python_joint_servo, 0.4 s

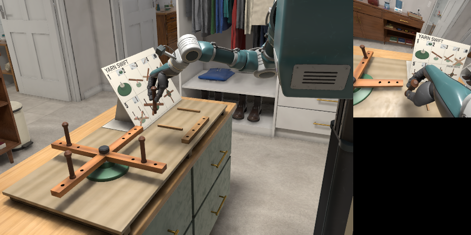R joints 7 53 -13 126 25 -81 79, 494 -265 229, 21 26 -94, 79 -61 1, 6, tips 15 34 124, 24 54 125, 6 56 125, -9 40 60, -20 39 54. Torso joints 684. Base. Camera 168 756 619, 22 -89 -40, -98 -22 -4
arm.servo_j([0.130, 0.921, -0.228, 2.199, 0.440, -1.408, 1.378])
arm.gripper.move(0.006)
arm.move_thumb(0.015, 0.034, 0.124)
arm.move_index(0.024, 0.054, 0.125)
arm.move_middle(0.006, 0.056, 0.125)
arm.move_ring(-0.009, 0.040, 0.060)
arm.move_little(-0.020, 0.039, 0.054)
torso.move(0.684)
base.move(0.000, 0.000, 0.000)

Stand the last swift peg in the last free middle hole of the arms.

arm.servo_j([0.363, 0.714, -0.431, 1.957, 0.294, -1.408, 1.313])
arm.gripper.move(0.000)
arm.move_thumb(0.016, 0.048, 0.119)
arm.move_index(0.022, 0.047, 0.122)
arm.move_middle(0.006, 0.050, 0.122)
arm.move_ring(-0.009, 0.040, 0.061)
arm.move_little(-0.019, 0.039, 0.054)
base.move(0.000, 0.000, 0.001)
